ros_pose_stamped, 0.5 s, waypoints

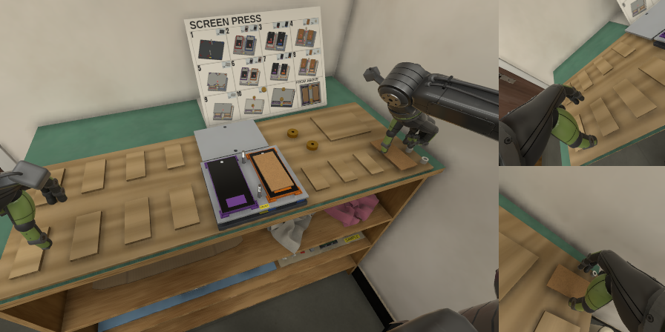R 429 -549 44, 0 -1 -100, 0 -100 1, 62, tips 15 9 125, 24 85 125, 7 86 126, -10 40 66, -22 39 59. L 420 221 106, 0 0 -100, -100 0 0, 76, tips 15 -1 124, 24 -92 125, 7 -92 125, -10 -40 66, -22 -39 59. Base. Head -19 46. Camera 97 -27 466, 66 -22 -72, -32 -95 0
right_pose: {position: {x: 0.4292, y: -0.5492, z: 0.0439}, orientation: {x: 1.000, y: -0.001, z: 0.001, w: 0.005}}
right_gripper: {position: 0.0617}
right_thumb: {thumb_x: 0.0145, thumb_y: 0.0086, thumb_z: 0.1247}
right_index: {index_x: 0.0236, index_y: 0.0848, index_z: 0.1254}
right_middle: {middle_x: 0.0067, middle_y: 0.0857, middle_z: 0.1256}
right_ring: {ring_x: -0.0101, ring_y: 0.0401, ring_z: 0.0658}
right_little: {little_x: -0.0216, little_y: 0.0386, little_z: 0.0594}
left_pose: {position: {x: 0.4198, y: 0.2205, z: 0.1056}, orientation: {x: -0.708, y: 0.707, z: 0.001, w: 0.002}}
left_gripper: {position: 0.0764}
left_thumb: {thumb_x: 0.0152, thumb_y: -0.0010, thumb_z: 0.1244}
left_index: {index_x: 0.0239, index_y: -0.0923, index_z: 0.1254}
left_middle: {middle_x: 0.0065, middle_y: -0.0924, middle_z: 0.1255}
left_ring: {ring_x: -0.0098, ring_y: -0.0400, ring_z: 0.0658}
left_little: {little_x: -0.0215, little_y: -0.0392, little_z: 0.0593}
base: {forward: 0.0000, left: 0.0000, turn_left: 0.000}
head: {pan: -0.330, tilt: 0.801}

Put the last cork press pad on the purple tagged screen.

right_pose: {position: {x: 0.4281, y: -0.5477, z: 0.0232}, orientation: {x: 1.000, y: 0.018, z: -0.005, w: 0.006}}
right_gripper: {position: 0.0497}
right_thumb: {thumb_x: 0.0146, thumb_y: 0.0136, thumb_z: 0.1247}
right_index: {index_x: 0.0236, index_y: 0.0785, index_z: 0.1254}
right_middle: {middle_x: 0.0066, middle_y: 0.0795, middle_z: 0.1257}
right_ring: {ring_x: -0.0101, ring_y: 0.0400, ring_z: 0.0658}
right_little: {little_x: -0.0213, little_y: 0.0386, little_z: 0.0594}
left_pose: {position: {x: 0.4198, y: 0.2203, z: 0.1057}, orientation: {x: -0.708, y: 0.707, z: 0.001, w: 0.001}}
left_gripper: {position: 0.0761}
left_thumb: {thumb_x: 0.0153, thumb_y: -0.0010, thumb_z: 0.1244}
left_index: {index_x: 0.0239, index_y: -0.0922, index_z: 0.1254}
left_middle: {middle_x: 0.0066, middle_y: -0.0922, middle_z: 0.1254}
left_ring: {ring_x: -0.0098, ring_y: -0.0401, ring_z: 0.0654}
left_little: {little_x: -0.0214, little_y: -0.0392, little_z: 0.0593}
base: {forward: 0.0000, left: -0.0001, turn_left: 0.000}
